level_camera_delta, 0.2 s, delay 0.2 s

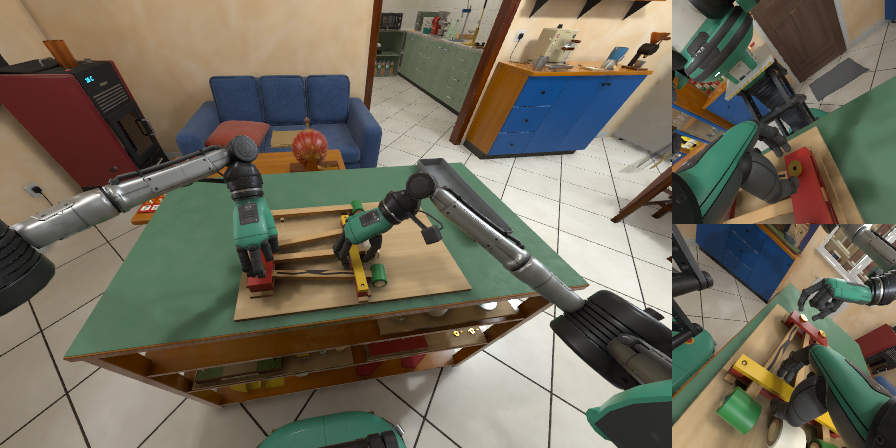R 57 433 318, -5 100 -1, -99 -5 -15, 33, tips 15 23 124, 24 71 125, 6 71 125, -10 40 66, -21 39 60. L -161 398 282, 3 100 -4, -27 5 96, 37, tips 15 -21 124, 24 -72 126, 6 -73 125, -10 -40 66, -22 -39 60. Base. Head -8 37. Camera 485, 1 71 71, 100 -2 0

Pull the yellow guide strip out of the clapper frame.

R500499500500500500485t500508500i500492500m500492500r500500501l500500500 L498505502500500502499t500500500i500501500m500500500r500500500l500500500 B500500500
